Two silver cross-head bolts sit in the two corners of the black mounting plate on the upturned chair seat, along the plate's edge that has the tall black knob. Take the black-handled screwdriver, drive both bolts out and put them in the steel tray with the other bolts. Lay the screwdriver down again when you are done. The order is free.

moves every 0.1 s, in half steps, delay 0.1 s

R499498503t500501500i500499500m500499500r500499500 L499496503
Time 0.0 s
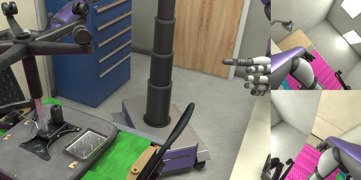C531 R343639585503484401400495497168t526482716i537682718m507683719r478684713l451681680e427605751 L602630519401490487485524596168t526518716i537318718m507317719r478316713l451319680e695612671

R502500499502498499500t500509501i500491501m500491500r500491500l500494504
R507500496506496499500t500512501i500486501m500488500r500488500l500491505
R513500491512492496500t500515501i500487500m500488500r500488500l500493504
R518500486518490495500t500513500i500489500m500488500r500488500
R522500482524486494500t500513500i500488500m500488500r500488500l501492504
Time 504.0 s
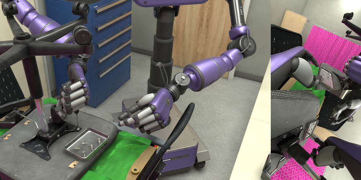C531 R415677499439514422579517441000t561614679i536573611m510570612r483566602l462565596e344587620 L488693508411541480487519597025t526454717i536382720m503424630r482429615l463431604e641655632

hold
hold
Ri501501499
Rm499501500
hold
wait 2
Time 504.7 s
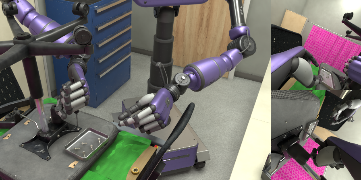C531 R415677499439513422579517441000t561614679i536574611m509571612r483566602l462565596e344587620 L488693508411541480487519597025t526454717i536382720m503424630r482429615l463431604e641655632

hold
Rm501500500
hold
hold
hold
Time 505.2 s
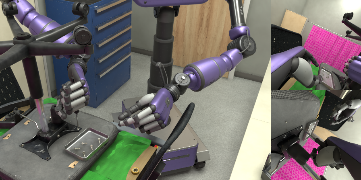C531 R415677499439514422579517441000t561614679i536574611m510571612r483566602l462565596e344587620 L488693508411541480487519597025t526454717i536382720m503424630r482429615l463431604e641655632

hold
hold
hold
hold
R496500502m500499500
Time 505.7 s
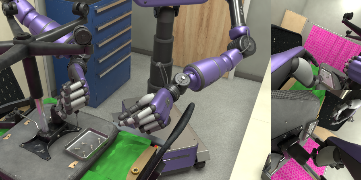C531 R415677499439514422579517441000t561614679i536574611m510571612r483566602l462565596e344587620 L488693508411541480487519597025t526454717i536382720m503424630r482429615l463431604e641655632

R495500503i500500499
hold
hold
hold
Rm499501500
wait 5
Rm501500499
hold
hold
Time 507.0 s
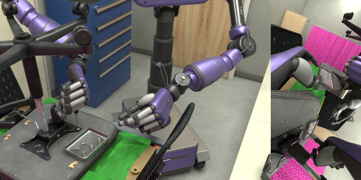C531 R415677499439514422579517441000t561614679i536573611m510570612r483566602l462565596e343587620 L488693508411541480487519597025t526454717i536382720m503424630r482429615l463431604e641655632

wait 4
Rm500501500
hold
hold
Ri501501500
hold
hold
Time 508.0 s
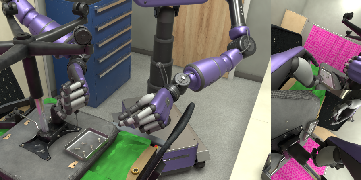C531 R415677499439514422579517441000t561614679i536573611m510571612r483566602l462565596e343587620 L488693508411541480487519597025t526454717i536382720m503424630r482429615l463431604e641655632

hold
hold
Ri500501500
Rm499500499
hold
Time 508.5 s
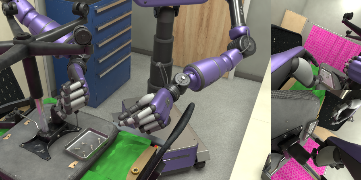C531 R415677499439514422579517441000t561614679i536574611m510571612r483566602l462565596e343587620 L488693508411541480487519597025t526454717i536382720m503424630r482429615l463431604e641655632

hold
R506498494496486502500i500500499
R513498486496472502500
R507500492498478501500
R500502500500490500500m501500500
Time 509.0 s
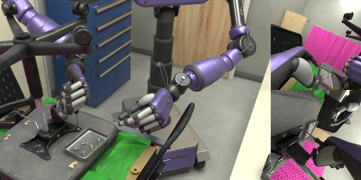C531 R418676497448512415585517450000t561614679i536573611m509570611r483566602l462565596e342580620 L488693508411541480487519597025t526454717i536382720m503424630r482429615l463431604e641655632

hold
hold
hold
R509498495496484502500
R517498489496472502500
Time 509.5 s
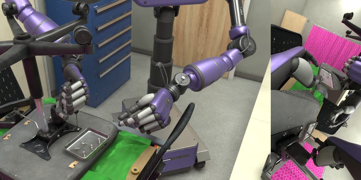C531 R418677496451514414587516453000t561614679i536573611m510570612r483566602l462565596e342578620 L488693508411541480487519597025t526454717i536382720m503424630r482429615l463431604e641655632

R510500493499478503500
hold
hold
hold
hold
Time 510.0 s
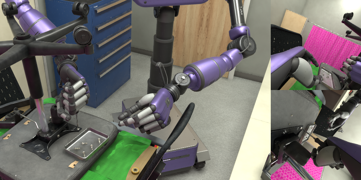C531 R421677494462514408592517465000t561614679i536573611m510570612r483566602l462565596e342573620 L489693508411541480487519597025t526454717i536382720m503424630r482429615l463431604e641655632

R509498495496484502500
R519498492496472502500
R511500494498478501500
Ri499501500
Rm499501500
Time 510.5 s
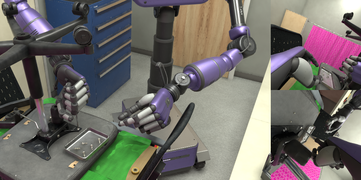C531 R425677493475513404596517477000t561614679i536573611m510570612r483566602l462565596e342568620 L488693508411541480487519597025t526454717i536382720m503424630r482429615l463431604e641655632

hold
hold
R511498499497484499500i501500499
R518498495498470501500
R510500497499478503500m501500500
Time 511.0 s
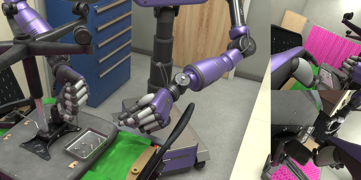C531 R427676492482513402597516485000t561614679i536574611m509571612r483566602l462565596e342567620 L489693508411541480487519597025t526454717i536382720m503424630r482429615l463431604e641655632

hold
R501500502498498501500
hold
hold
Rm500499500
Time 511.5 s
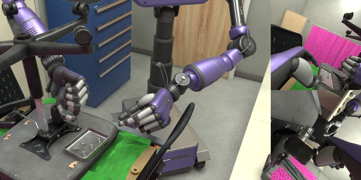C531 R429677492489513401598517491000t561614679i536573611m510571612r483566602l462565596e342566619 L488693508411541480487519597025t526454717i536382720m503424630r482429615l463431604e641655632

hold
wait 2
R499500503496500500500
R499502503494500501500
R499502503m500501499
hold
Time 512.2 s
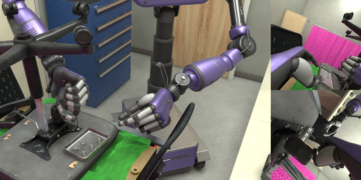C531 R429677492489511401598517491000t561614679i536573611m510570612r483566602l462565596e342567620 L488693508411541480487519597025t526454717i536382720m503424630r482429615l463431604e641655632

hold
hold
R499502503494500501500m499500499
R499504503490500503500
hold
R497504504i501500499
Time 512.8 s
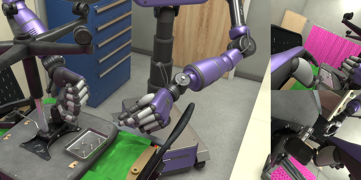C531 R429677491489510401598517491000t561614679i536573611m509570611r483566602l462565596e342569620 L489693508411541480487519597025t526454717i536382720m503424630r482429615l463431604e641655632

hold
Rm501501500
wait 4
Ri500501499
hold
hold
Ri499500500
hold
hold
hold
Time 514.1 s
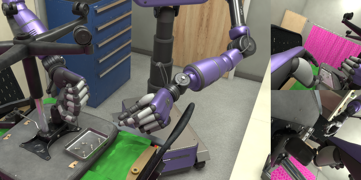C531 R429677492489509401598517491000t561614679i535573611m510571612r483566602l462565596e342569620 L488693508411541480487519597025t526454717i536382720m503424630r482429615l463431604e641655632

hold
hold
Ri501500499m500500499
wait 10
Ri500501500
hold
hold
hold
hold
hold
hold
hold
hold
Rm499500500
Ri500500499
hold
Rm501500500
hold
hold
hold
hold
hold
R489500506496514500500
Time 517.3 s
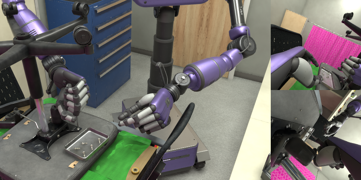C531 R429677492489509401598517491000t561614679i536574611m510570612r483566602l462565596e342569620 L488693508411541480487519597025t526454717i536382720m503424630r482429615l463431604e641655632

R481500508496526500500
R479500511496532502500i500499500
R478500514496534502500
R479500516496532502500m500501499
R481500515496528502500
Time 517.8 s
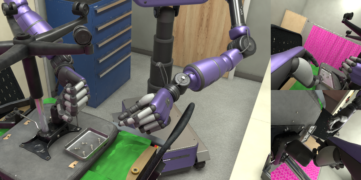C531 R422677494466509407593517467000t561614679i536573611m510570612r483566602l462565596e342577620 L488693508411541480487519597025t526454717i536382720m503424630r482429615l463431604e641655632

R488500511496518502500
hold
Ri501500500
Rm499500499
hold
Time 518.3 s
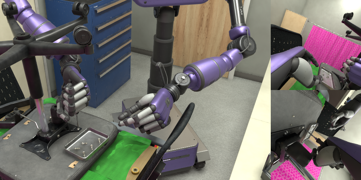C531 R420677495456508411589518458000t561614679i536573611m510571612r483566602l462565596e342580620 L488693508411541480487519597025t526454717i536382720m503424630r482429615l463431604e641655632

R498498501497500504500
R496492502494500510500
R496490502491502514500i500501500
hold
R498498501496500505500i499500500m501501499
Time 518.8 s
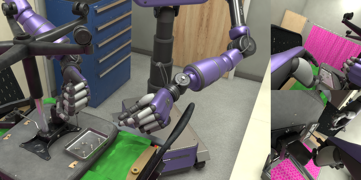C531 R420676495455503411588521457000t561614679i537574611m509570612r483566602l462565596e343582621 L489693508411541480487519597025t526454717i536382720m503424630r482429615l463431604e641655632

hold
R496498502
hold
R496496502495500507500m500500498
R496492502490500515500
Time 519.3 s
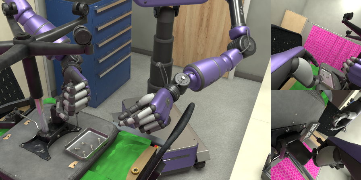C531 R420675495455502411587522457000t561614679i536574611m510570613r483566602l462565596e343583621 L489693508411541480487519597025t526454717i536382720m503424630r482429615l463431604e641655632

R496492502491500514500
R496496500493500508500m499501497
Rm499502496
hold
hold
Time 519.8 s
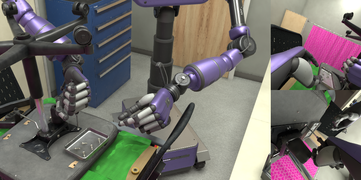C531 R420674495455498411586524456000t561614679i536573611m509570613r483566602l462565596e343584621 L489693508411541480487519597025t526454717i536382720m503424630r482429615l463431604e641655632

Ri501500499m499502495
hold
hold
R496498500
hold
Rm500503495
hold
hold
Ri499500500
Rm500503495
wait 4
Rm499503494
Ri501499500
hold
hold
hold
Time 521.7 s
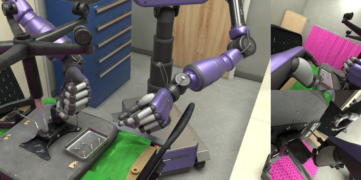C531 R420674496455498411586524456000t561614679i536573611m509570612r483566602l462565596e343584621 L489693508411541480487519597025t526454717i536382720m503424630r482429615l463431604e641655632

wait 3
R495496498491498514500m500504495
R495496498488498520500
R494498501489500517500
R491500500i499500500
hold
hold
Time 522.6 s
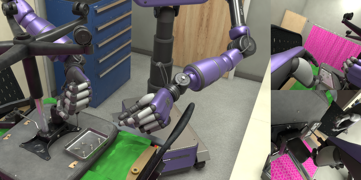C531 R420673496454495411585526454000t561614679i536573611m510570613r483566602l462565596e343586621 L489693508411541480487519597025t526454717i536382720m503424630r482429615l463431604e641655632

Rm500504493
hold
hold
hold
Ri501500500m499504493
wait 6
Rm499505492
hold
Ri500500499
hold
hold
hold
Rm500505493
hold
hold
Ri499499500
hold
hold
hold
R491504496486496516500
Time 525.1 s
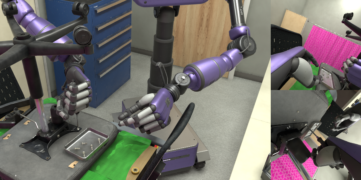C531 R421673496454495411585526454000t561614679i535573611m510571612r483566602l462565596e343586621 L489693508411541480487519597025t526454717i536382720m503424630r482429615l463431604e641655632

R491506496483496518500
R490508498i501500500
Rm500505491
hold
hold
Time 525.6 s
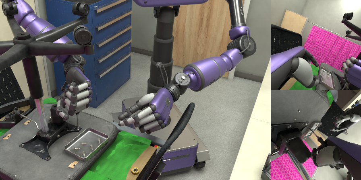C531 R421673496455494411585526455000t561614679i536574611m509571614r483566602l462565596e343587621 L489693508411541480487519597025t526454717i536382720m503424630r482429615l463431604e641655632

R489510497483500518500
R489512497479500520500
hold
Rm501505490
Ri500499499
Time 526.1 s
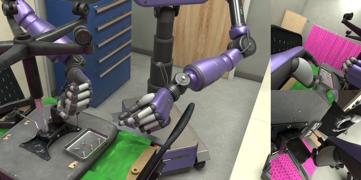C531 R421673496455493411585527455000t561614679i536574611m509571614r483566602l462565596e343588621 L489693508411541480487519597025t526454717i536382720m503424630r482429615l463431604e641655632

hold
R487512498478498518500
R487514498476498519500
R487516498476500522500m500505491
hold
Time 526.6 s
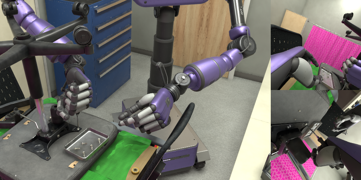C531 R421673496455491411585526454000t561614679i536573611m510570610r483566602l462565596e344591622 L489693508411541480487519597025t526454717i536382720m503424630r482429615l463431604e641655632

R489510501483498518500
R488510502m500505495
R487512500m500505496
hold
Rm500505497
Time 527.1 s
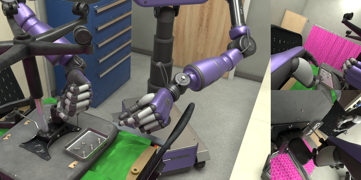C531 R421673495454488412584525453000t561614679i536573611m510571610r483566602l462565596e344592622 L489693508411541480487519597025t526454717i536382720m503424630r482429615l463431604e641655632

hold
hold
Rm500505497
hold
Rm500504497
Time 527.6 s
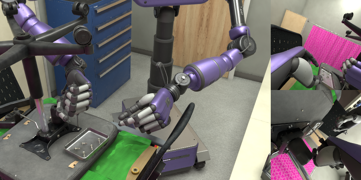C531 R421673495454488412584525453000t561614679i536573611m510571611r483566602l462565596e344593622 L489693508411541480487519597025t526454717i536382720m503424630r482429615l463431604e641655632

Ri499499499
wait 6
Ri501499499
Rm500503496
hold
hold
hold
hold
hold
Rr499500500
hold
hold
Rm500503497
hold
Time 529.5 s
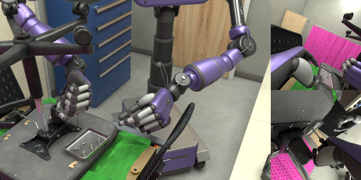C531 R421673495454487412584526452000t561614679i536573611m509571612r482566602l461565596e344593622 L489693508411541480487519597025t526454717i536382720m503424630r482429615l463431604e641655632

hold
hold
Ri499500499
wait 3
Rm500504496
hold
Ri501499500
hold
hold
Ri500499499
hold
hold
Rm500504495
hold
hold
R488512504485490515500
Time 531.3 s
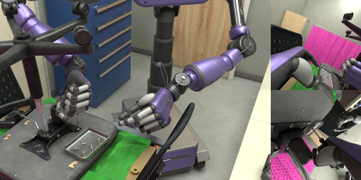C531 R421673495454487412584526453000t561614679i536574611m509570612r482566603l461565596e344593622 L489693508411541480487519597025t526454717i536382720m503424630r482429615l463431604e641655632

R485512506482484512500
R481512508480480509500
R481512508481482510500i500498499
R484512504484488513500
R488514502486494516500
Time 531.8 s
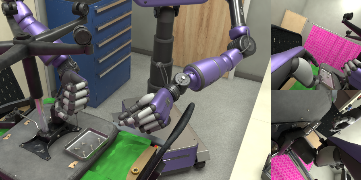C531 R420673496464485408591518461000t561614679i536573611m510570612r482566603l461565596e343587622 L489693508411541480487519597025t526454717i536382720m503424630r482429615l463431604e641655632

Ri500499499
R492512502r501500500
hold
R494512501486490521500m500505496
R495512498486484521500
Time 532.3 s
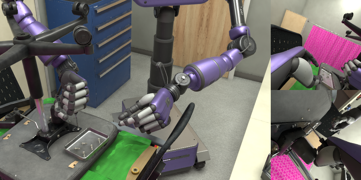C531 R420673496465485408591518462000t561613679i536573611m510570612r483566603l462565596e343587622 L489693508411541480487519597025t526454717i536382720m503424630r482429615l463431604e641655632

R495512496486480521500i500500499
R494512497486480521500
R492514498486484521500r499501500
Rt499501499
Rm499506497
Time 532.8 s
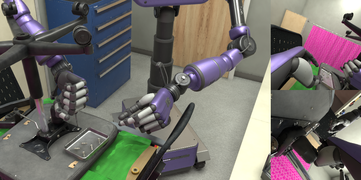C531 R422673495473485405594518471000t561614679i536574611m510570612r483566603l462565596e342584622 L489693508411541480487519597025t526454717i536382720m503424630r482429615l463431604e641655632

hold
Rt498501499
hold
Ri499499499
R491512500484486525500t498502499
R498510496481476528500m499507496
R499510494480470531500
